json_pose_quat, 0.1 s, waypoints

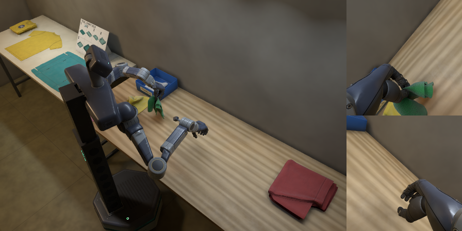R 466 -309 938, 5 2 -100, 94 34 5, 23, tips 15 28 124, 21 66 125, 4 66 126, -13 66 122, -27 68 110. L 420 81 978, -17 0 -99, -98 4 17, 3, tips 10 -34 125, 22 -51 126, 5 -53 126, -13 -49 122, -28 -49 109. Base. Camera -253 -1320 2305, 35 63 -69, 84 -53 -6
{"right": {"position": [0.466, -0.309, 0.938], "rotation": [0.016, 0.572, 0.820, 0.021], "gripper": 0.023, "thumb": [0.015, 0.028, 0.124], "index": [0.021, 0.066, 0.125], "middle": [0.004, 0.066, 0.126], "ring": [-0.013, 0.066, 0.122], "little": [-0.027, 0.068, 0.110]}, "left": {"position": [0.420, 0.081, 0.978], "rotation": [0.060, 0.692, -0.717, -0.060], "gripper": 0.003, "thumb": [0.010, -0.034, 0.125], "index": [0.022, -0.051, 0.126], "middle": [0.005, -0.053, 0.126], "ring": [-0.013, -0.049, 0.122], "little": [-0.028, -0.049, 0.109]}, "base": [0.000, 0.000, 0.000]}

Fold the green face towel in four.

{"right": {"rotation": [0.013, 0.569, 0.822, 0.019], "gripper": 0.024, "thumb": [0.015, 0.027, 0.125], "index": [0.021, 0.067, 0.125], "middle": [0.004, 0.067, 0.126], "ring": [-0.013, 0.066, 0.121], "little": [-0.027, 0.069, 0.110]}, "left": {"rotation": [0.060, 0.689, -0.720, -0.061], "gripper": 0.000, "thumb": [0.018, -0.070, 0.109], "index": [0.018, -0.030, 0.116], "middle": [0.004, -0.042, 0.121], "ring": [-0.012, -0.044, 0.120], "little": [-0.028, -0.050, 0.109]}}
